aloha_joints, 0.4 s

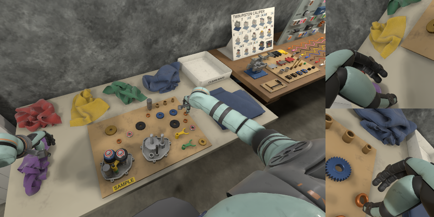R joints 16 43 -16 82 40 -67 60, 498 -432 53, 0 0 -100, 91 -41 0, 29, tips 13 18 104, 20 60 105, 5 60 105. L joints 66 59 -82 104 57 -55 78, 508 177 160, 0 0 -100, -96 28 0, 30, tips 13 -18 105, 20 -60 106, 6 -60 105. Torso joints 359. Base. Camera 78 -40 688, 57 -33 -75, -49 -87 1
[1.144, 1.021, -1.439, 1.810, 0.987, -0.963, 1.369, 0.37, 0.013, -0.018, 0.105, 0.020, -0.060, 0.106, 0.006, -0.060, 0.105, 0.275, 0.749, -0.271, 1.429, 0.693, -1.172, 1.052, 0.36, 0.013, 0.018, 0.104, 0.020, 0.060, 0.105, 0.005, 0.060, 0.105, 0.359, 0.000, 0.000, 0.000]

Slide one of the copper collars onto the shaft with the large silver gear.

[1.144, 1.021, -1.439, 1.809, 0.987, -0.963, 1.369, 0.37, 0.013, -0.018, 0.105, 0.020, -0.060, 0.106, 0.006, -0.061, 0.105, 0.280, 0.745, -0.273, 1.415, 0.691, -1.165, 1.049, 0.37, 0.013, 0.019, 0.104, 0.020, 0.061, 0.105, 0.005, 0.059, 0.105, 0.359, 0.000, 0.000, 0.000]
